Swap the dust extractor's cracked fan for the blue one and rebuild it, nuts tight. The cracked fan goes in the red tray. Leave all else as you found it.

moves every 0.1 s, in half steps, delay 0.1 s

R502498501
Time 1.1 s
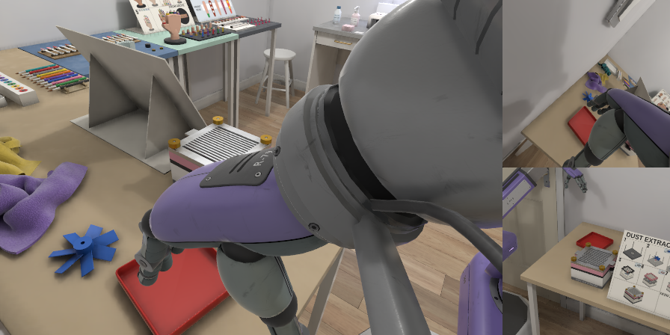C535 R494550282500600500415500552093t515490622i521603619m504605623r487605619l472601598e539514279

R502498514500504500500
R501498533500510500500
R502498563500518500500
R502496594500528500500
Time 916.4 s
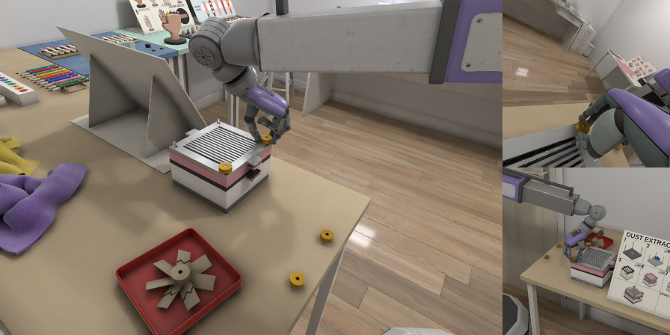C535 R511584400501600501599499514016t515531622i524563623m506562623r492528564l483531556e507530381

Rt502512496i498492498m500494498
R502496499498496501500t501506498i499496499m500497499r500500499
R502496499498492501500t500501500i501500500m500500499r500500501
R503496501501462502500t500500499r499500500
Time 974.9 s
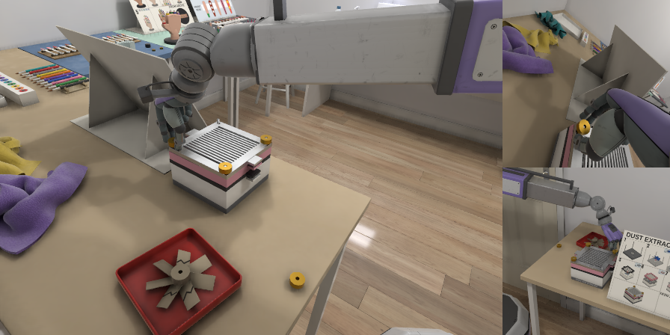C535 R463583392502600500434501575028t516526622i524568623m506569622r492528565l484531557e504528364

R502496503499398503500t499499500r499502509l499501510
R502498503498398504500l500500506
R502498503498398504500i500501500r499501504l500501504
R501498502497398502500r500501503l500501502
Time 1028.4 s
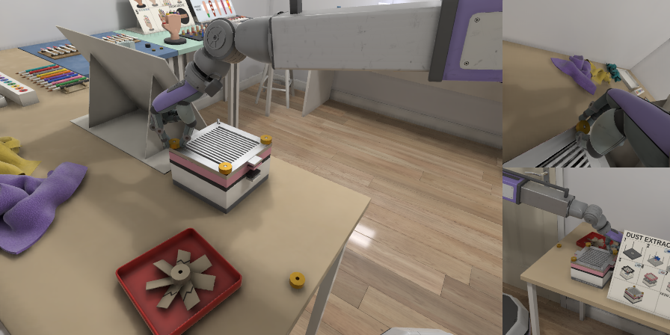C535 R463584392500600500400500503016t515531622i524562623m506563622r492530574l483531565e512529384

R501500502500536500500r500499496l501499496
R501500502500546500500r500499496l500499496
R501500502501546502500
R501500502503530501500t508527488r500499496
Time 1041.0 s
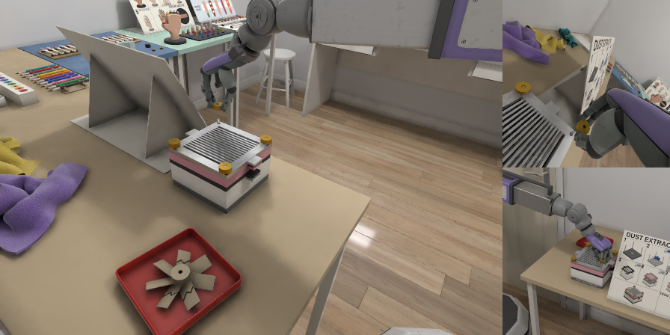C535 R483575421500600500415500553018t516530622i524563623m506563623r492528564l483530556e529521395

hold
R502504499
R502512499
R503520501
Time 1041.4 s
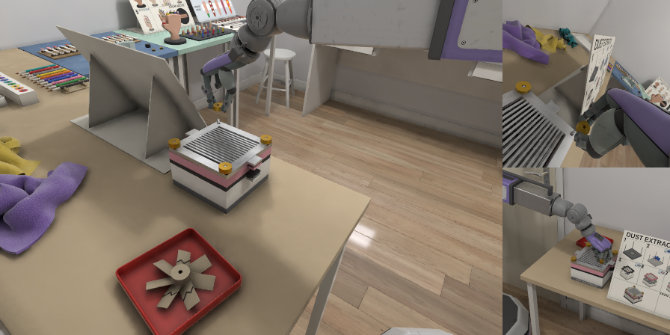C535 R483576421500600500415500553018t516530622i523562623m506563622r492528564l483530556e529522395

R503524501
R503518501t501515495i500494499
R502510499
hold
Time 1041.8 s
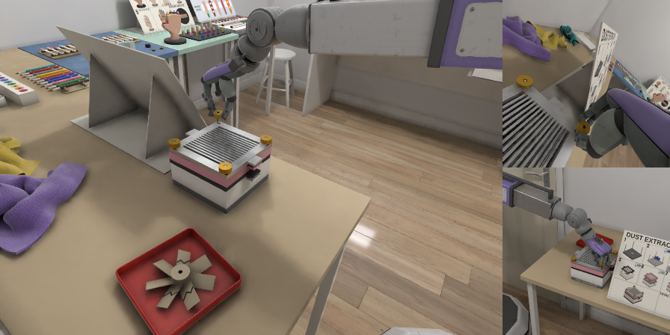C535 R483580421500600500415500553018t515530622i524562623m506563622r492528564l483530556e529526395

hold
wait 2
R503500501
R503504501
R503508501
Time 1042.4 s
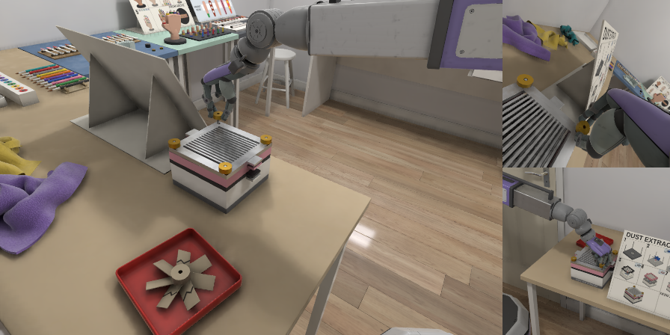C535 R483581421500600500415500553018t515530622i524562623m506563623r492528564l483530556e529526395

R503510501
R503508501
R503506501
Rt501517494i498492498m500492497
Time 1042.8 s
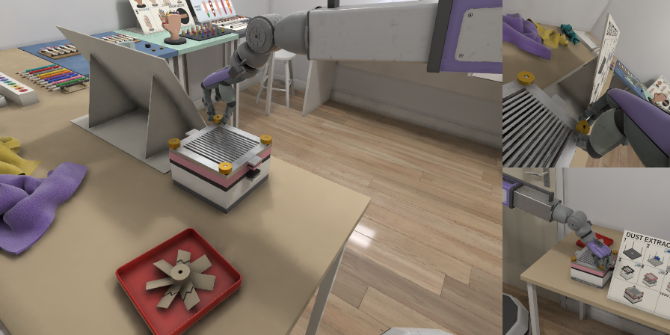C535 R483583421500600500415500553018t515530622i524562623m506563623r492528564l483530556e529528395

Rt501519493i498491498m500491497
Rt501521492i498490497m500490496
hold
R503502501500506500500
R503502501499542498500t501520492
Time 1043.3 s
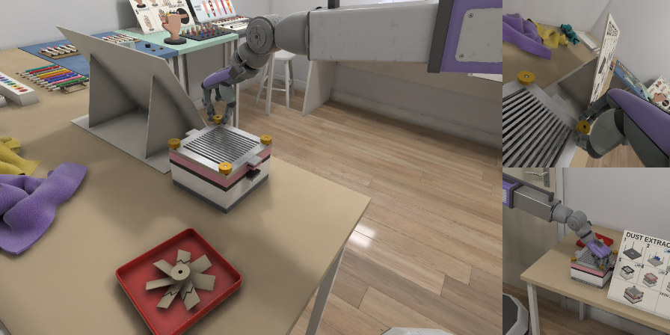C535 R483583421500600500416500554017t516530622i524562623m507563623r492528564l483530556e529529394

R502502499499578498500
R502502499500600500500
R502502499502606499500
R500500500502608499500
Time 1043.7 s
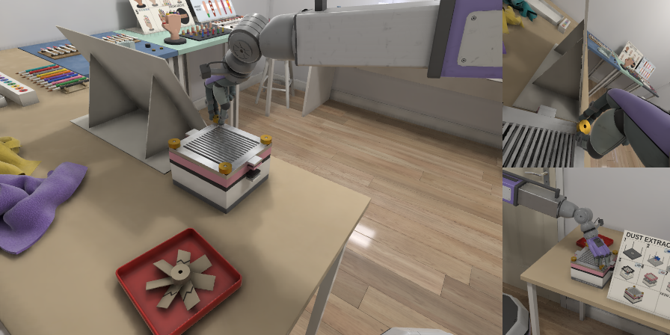C535 R483583421500600499457501590017t514531621i524562623m507564623r492528564l483530556e522528387

R500500500502602499500
R502500499502570499500
R502500499502530499500
Rt505519493m499488495
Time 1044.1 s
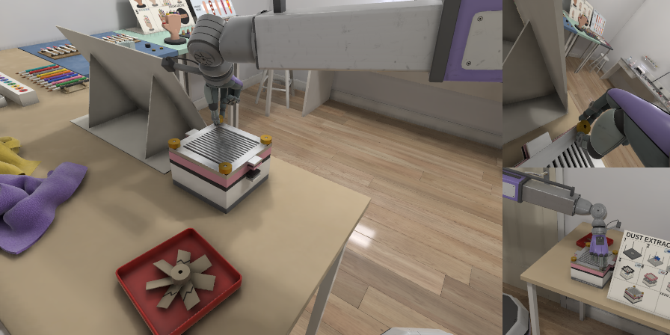C535 R483583421500600501515500599017t513531621i524562623m507564623r492528564l483530556e505529382

hold
Rt504515495i498492498m499490496l500500501
R503498501499496498500t501506499i499497500m500496499r500500499l500500501
R504496502499488498500t499500500i501500500m500501500r501500500l501500500
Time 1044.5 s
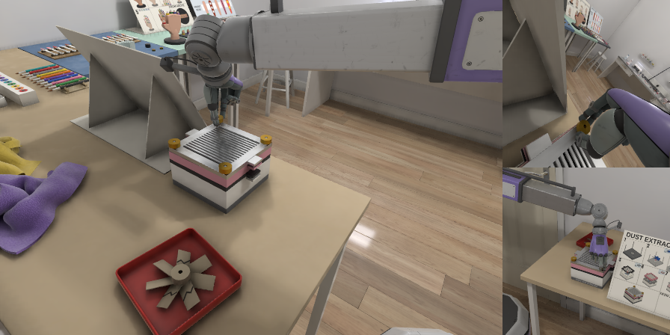C535 R483583421500600501516499599017t515531621i523563623m507564623r492528564l483530556e505529382

R504496502498456501500t499500500i501500500r500500499l501500500
R503498501498420501500t499500499i500501500m500502500r499500500
R504498500498400501500t499500499r499500500
R504498500499396503500t499498499i499503499m500503500
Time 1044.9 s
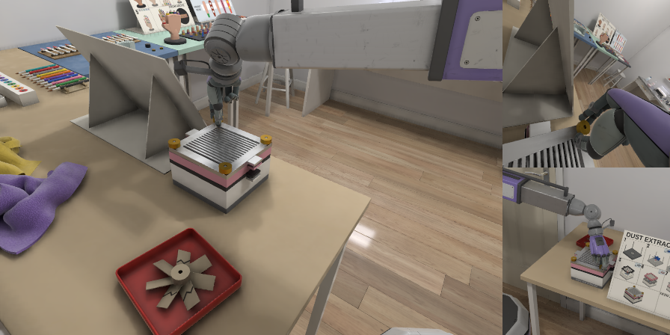C535 R483583421501600499475501597022t514529622i524564623m507566623r493528564l483530556e513528383

R503498501499398503500t500496500i500505499m500505500r500500503l500500502
R503498501499402503500i500506499r499501506l500500505
R501496502500434504500t501498501i500504500l499501510
Rr499502509l500501507
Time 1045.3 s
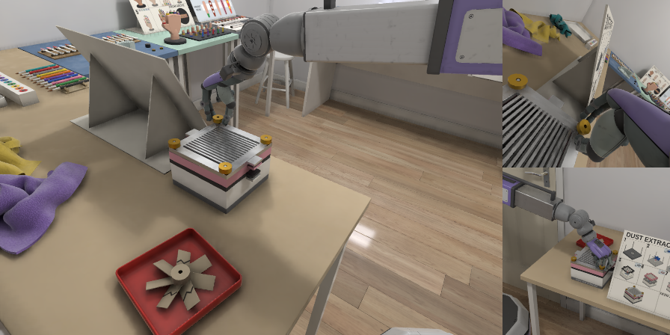C535 R483583421501600500418501557030t514525621i524570622m507571623r492529568l483530559e527528392

R503496501
Rr500502506l500501502
Rl500501506
hold
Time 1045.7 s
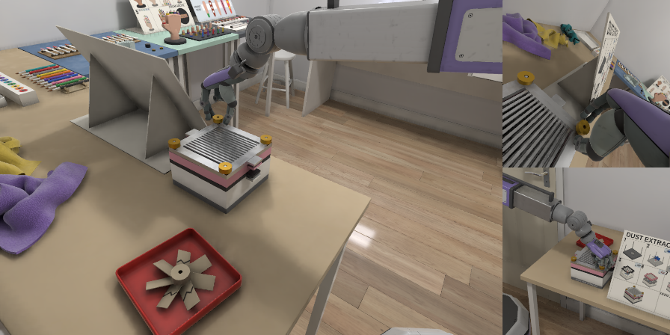C535 R483583421500600500415500553031t514525622i524570623m507571623r491531577l482531566e529529395

Rt501504500m500496500l500501504
Rt501506500i500498501m500495500
Rm500495500
Rt500505500i500496500m500494500
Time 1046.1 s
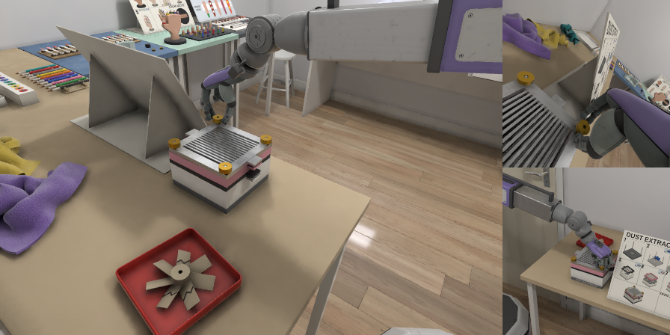C535 R483583421500600500415500553025t515528622i524570623m507567623r492532578l482532570e529529395

Rt500499500i500493500m500495500
Ri500491499m500494500
Ri500494499m500500499
Rt500506499i500499500m499497499
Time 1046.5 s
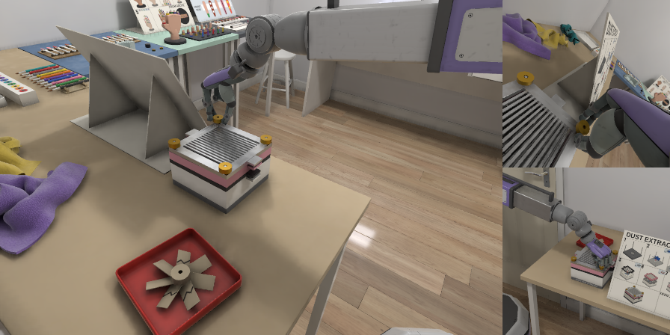C535 R483583421500600500415500553021t515527623i524563623m507564623r492532578l482532570e529528395

Rt501515495i499496499m499494497r500499497l500500498
Rt502522492i498492498m499490496r500499496l501499496
R503498501500518500500t502516494i499492498m500492497r500499496
R503498501500556500500t502515495i499492498m500492497r500499496l502499496
R502498499500588500500t502516495m500491497r500499496l502500496
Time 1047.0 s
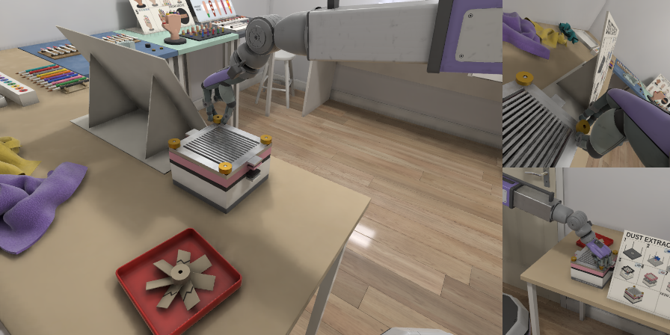C535 R483583421500600500418500557018t515531622i524563623m506563623r492531575l483531567e529529394

R500498500502602499500t502518494i498490498m499490496r500499496l501500496
R500498500502606499500t503519493m499489496r500499496l501499496
R500498500502608499500t504521492i498489497m499488495r500499496l500499496
R503498501502592499500r500499496
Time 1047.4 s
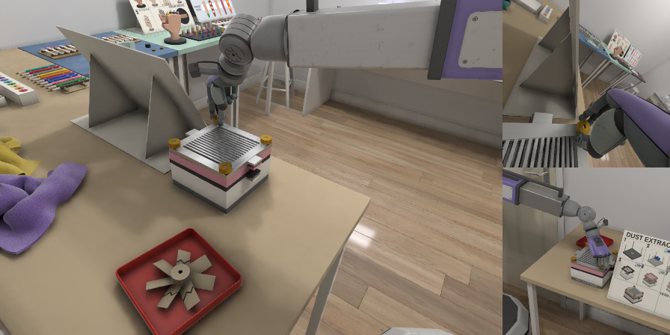C535 R483583421500600499473501596017t514531622i524563623m506562623r492530571l484531562e516529384

R503498501502552499500m500489495r500499496l500500498
Rm500490496r500499496l500501498
hold
Rt502516494i498492498m500492497r500500497
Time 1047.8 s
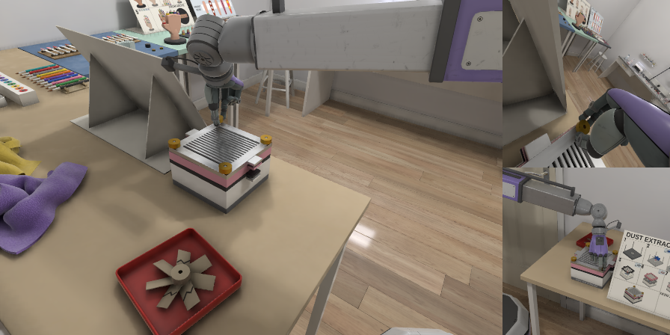C535 R483583421499600500516500599017t515531622i524563623m506562623r492528567l483530558e505529382

Rt501509497i499496499m500496498r500500499
R502496499500496500500t500502500i500499500m500499500r500500501l500500501
R502496499500478500500t500499500i501500500m500500499
R503496501499440498500i500500499m500500499
R503496501497410499500t500499500i500501500m500500499
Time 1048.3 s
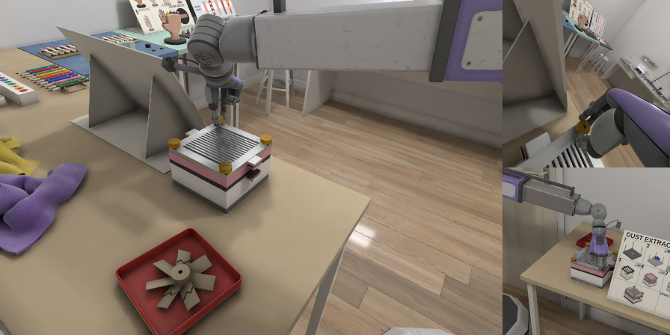C535 R483583421500600500509500600020t515529622i524564623m506563623r492528566l483531557e507529382

R502498499498398501500m500501500
R502498499499396503500t500496499i500504500m500504500
R503498501499396503500t500495500i500505500m500507500r500500503l500499504
R504498502500414504500t500496500m500507500l500500504
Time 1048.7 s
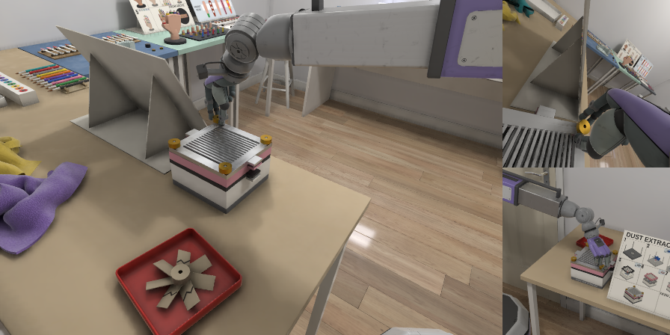C535 R483583421502600500442501582023t515528622i524566623m506565623r492528567l483531558e523528387

R502496503500452504500t500499500m500504500r499502506l500501509
Rm501500500r499502505l499501506
Rl500501504
R502498499r500501503l500501502
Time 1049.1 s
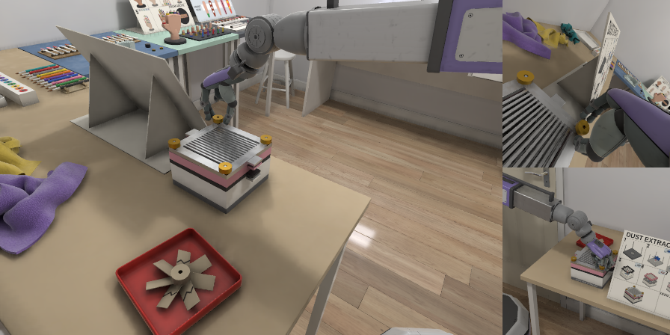C535 R483583421500600501415500553032t515524622i524570623m506572623r492530573l483531565e529528395

Rr500501503l500501502
Rr500501503l500501502
R503498498l500501504
hold
R502498499l500500503
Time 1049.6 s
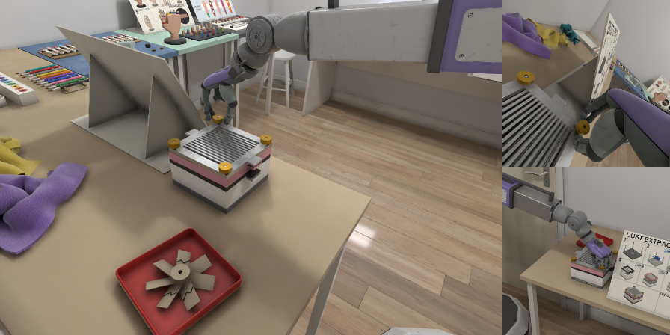C535 R483583421500600500415500553031t515524622i524570623m507570623r491531578l482533569e529528395

Rl500500501
Rl500500501
Rt500501500i499499500m500499500
Rt500504500i499495500m500496500
Rt500505500m500495500
Ri500495500m500495500
Rt500504500i500495499m500495500
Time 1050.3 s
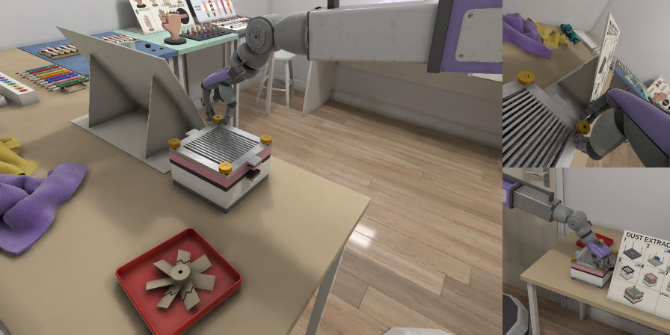C535 R483583421500600500415500553023t515528622i523566623m507567623r491531578l482532570e529529395

Rt500504500i500494499m499500500
Rt500501500i500499500m500499500
Rt501509497i499496499m499495498r500500497l501500499
Rt502515495i499493499m500491497r500499496l501499496
Rt502514495r500499496l502499496
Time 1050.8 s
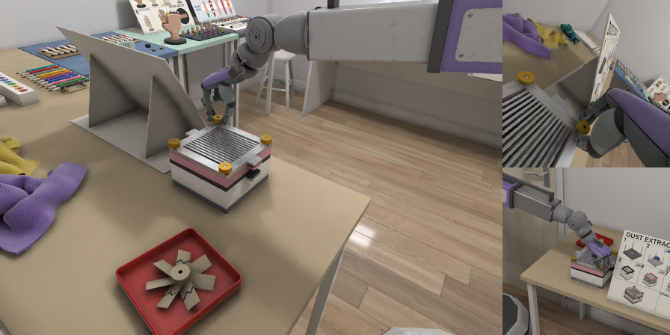C535 R483583421500600500415500553020t515530622i524564623m506565623r491531578l482532570e529528395

R502498499500502500500t501514495i499492498m500491497r500499496l502499496
R502498499500532500500r500499496l501499496
R502500499500572500500t502515495r500499496l501499496
R502500499500596500500t503516494i498491498m499490496r500499496l501499496
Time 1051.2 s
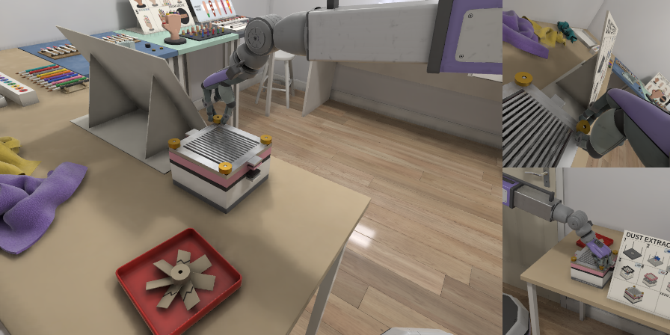C535 R483583421500600500420500561018t514531621i524562623m507564623r492530574l483531564e528528393

R502498499500606500500t503518494i498490498m499489496r500499496l501500496
R502498499502608499500t503519493i498489497m499488495r500499496
R503498501502606499500i498488497r500499496l500500498
R503498501502576499500r500499496l500500498
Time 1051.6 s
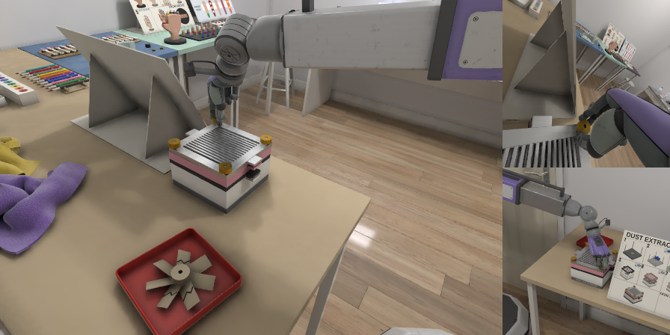C535 R483583421499600499491501600017t515532621i524563623m506564623r492529569l484530559e510529382

R502498499501534497500r500500496
hold
hold
R503496501500496500500t502517493i498490497m500490496r500500498
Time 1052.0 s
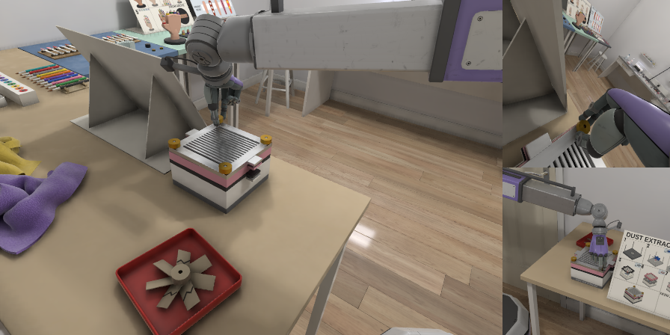C535 R483583421500600500516500599017t515532621i524563623m505564623r492528566l483530557e505529382

R503496501500486500500t501508498i499495499m500496499r500500499
R504496500500452500500t499500500i500501500m500501500r500500501
R503496498500418500500t500499500
R503498498498400501500i500501500
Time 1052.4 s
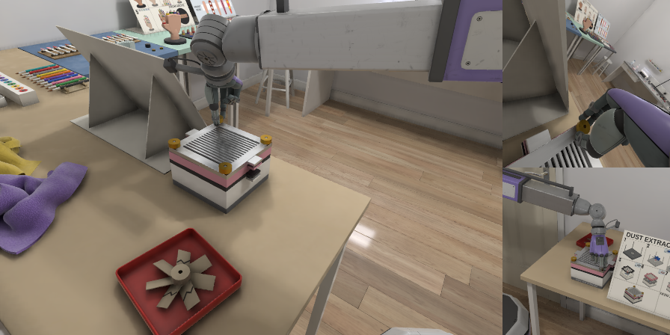C535 R483583421500600500500500600018t515531622i524564623m505564623r492528566l483530557e509529382

R503498501498398501500t500499500m500500499r500500499
R503498501499396503500t499498500i500501500m500501500r500500499
R501498502500404504500t499494500i500506500m500506500r500500501l500500502
R501496502500436504500t500495500i499506500m501507500r499502505l499500505
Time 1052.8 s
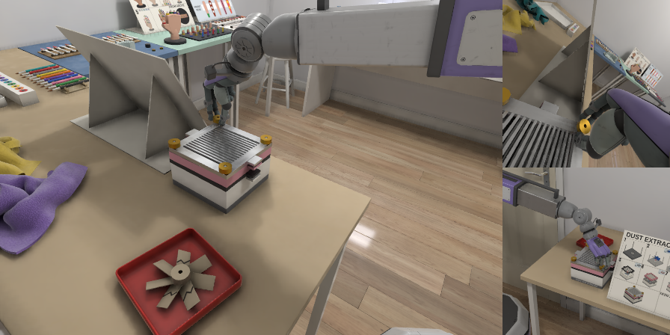C535 R483583420502600500433501574022t515529622i524566623m505566623r492528567l484530557e525528389

R501496502i500504500m501505500r499501506l499501510
Rm501500500r500501504
Rr500501503l500501505
Rt500502500i500496500r500502505l500502506
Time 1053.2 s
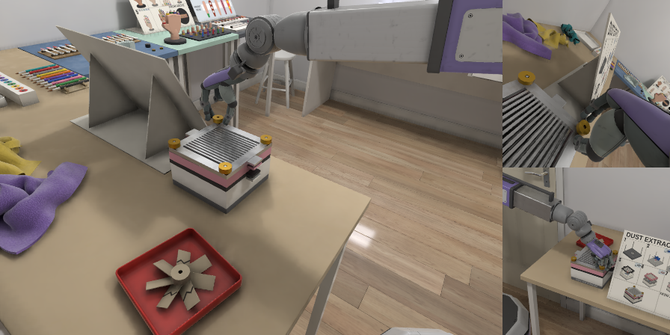C535 R483583421500600500415500553032t515525622i524571623m506572623r491530573l482531565e529529395

Rt500505500i500493500m500496500
Ri500493500m500495500l500501504
Rt500504500i500493499m500495500
Rt500504500i500493499m500495500
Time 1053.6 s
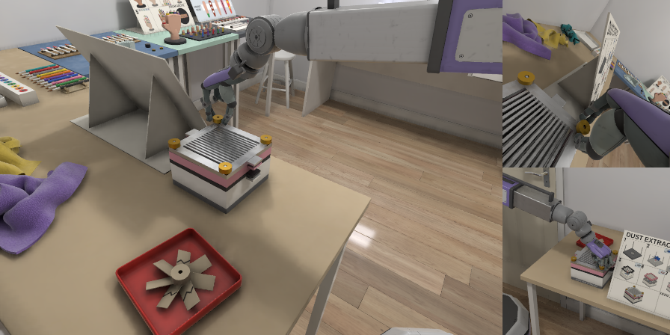C535 R483583421500600500415500553024t515528622i524565623m506568623r491532578l482532570e529529395

Rt500499500m500495500
Rt499500500i499501500m500499500
Rt501508497i499498499m500497498r500499498l500500499
Rt502517495i498494499m500493497r500499496l501499497
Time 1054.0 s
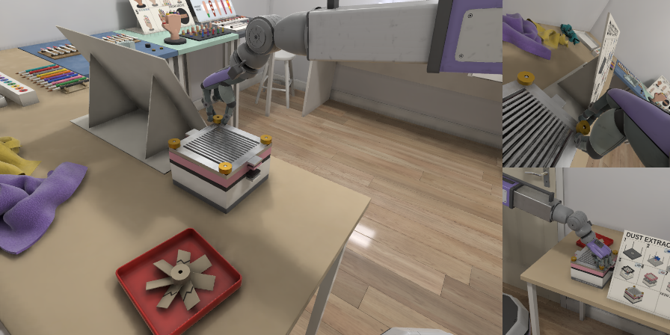C535 R483583421500600500415500553021t515528622i524563623m506565623r491532579l482532570e529529395

Rt502522492i498489497m499490496l502499496
R503498501500506500500t502520493m499490496r500499496l502499496
R503498501500540500500i498489497m499489496r500499496l502500496
R503498501500578500500r500499496l501499496
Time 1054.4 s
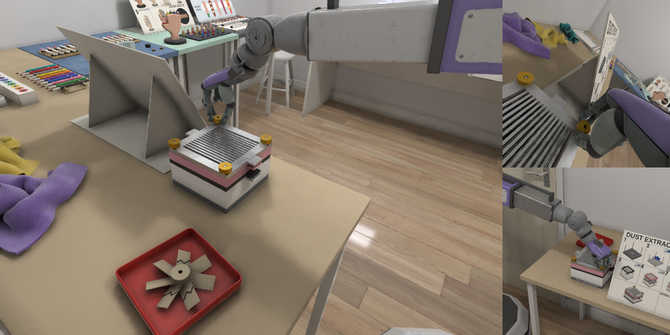C535 R483583421500600500418500557017t515531621i524562623m506564623r492531575l483531566e529529394

R502498499500600500500r500499496l501499496
R503498501502606499500r500499496l501499496
R503498501502608499500
R503498501502604499500r500499496l500500498
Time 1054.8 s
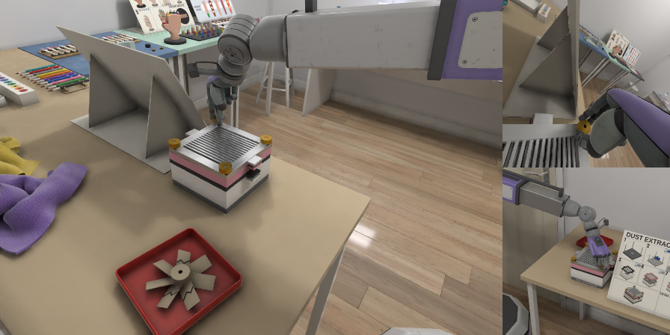C535 R483583421499600499476501597017t516532622i524562623m506564623r492529570l484530560e518529384

R504498500501568497500
R503498498501528497500r500499496l500501499
hold
R504498500t500519493r500500496l500501499
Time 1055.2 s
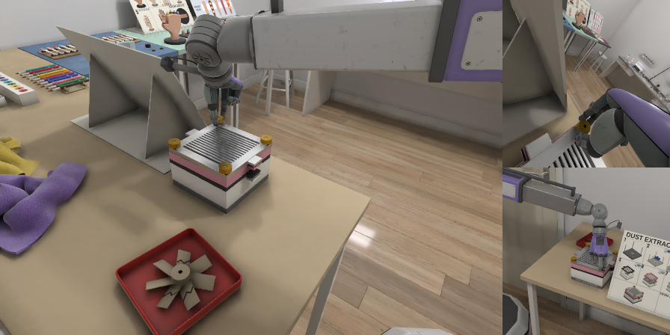C535 R483583421500600500516500599017t516532622i524562623m506564623r492528567l483530558e505529382

Rt500515495i499491498m500491497r500500498
R504496500500496500500t500506498i500497499m500497499r500500499
R504496500500488500500t500499500i499500500m500501500r500500501l500499501
R503496501498456501500i499501500
R503496501497420499500t500499500m500501500r500500501
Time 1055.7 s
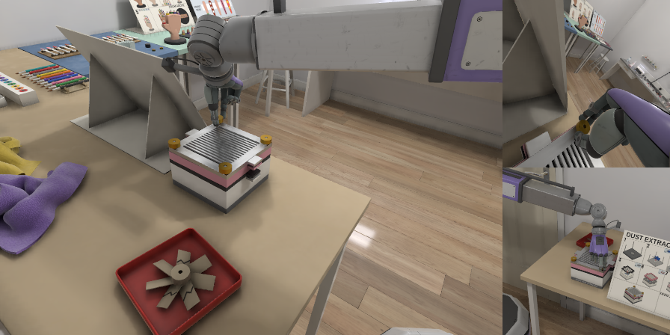C535 R483583421500600500502500600020t517530622i523564623m506566623r492528567l483530558e509529382

R503498498500398500500i500501500m500501500
R504500500501394502500t499498500i500502500m500503500
R503500501499396503500t499495500i501507500m500505500r500501503l500500502
R503498501499400503500i500506499r500500503l500501505
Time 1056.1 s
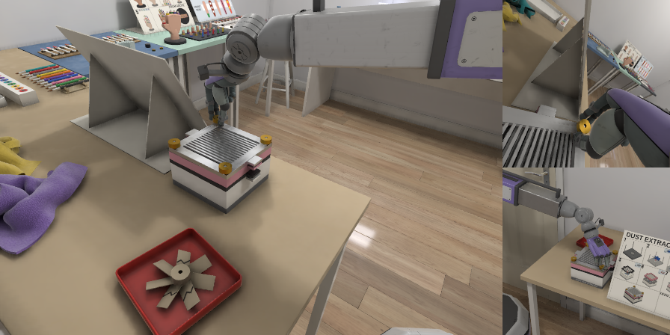C535 R483583420501600500442501581024t516529622i523566623m506568623r492528567l483530558e521529386

R501496502500434504500t499497500i500504499r499503506l500502510
R502494503500472504500r499502506l500502509
R501496502i500499500
Rr500501503l500500504
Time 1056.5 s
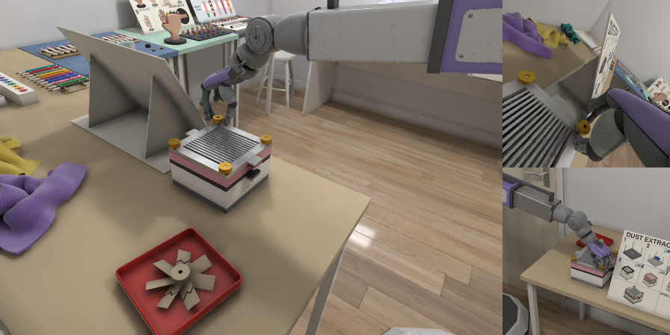C535 R483583421500600500415500553032t515525622i524571622m506571623r491531575l483531567e529529395

Rt500502500i500502501m500498500r500501502l500501504
Rt500505500i500499500m500494499
Ri500496500m500494500l500501502
Rt500504500i500494500m500495500
Rt500499500m500495500
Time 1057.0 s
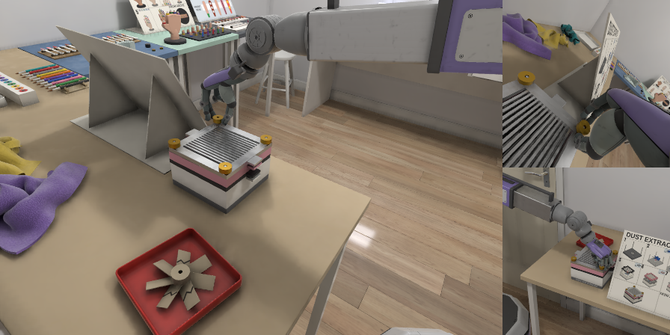C535 R483583421500600500415500553026t515528622i524570623m506566623r491532578l482532570e529529395

Ri500495500m500495500
Ri500494500m500499500
Ri500494499
Ri500495499
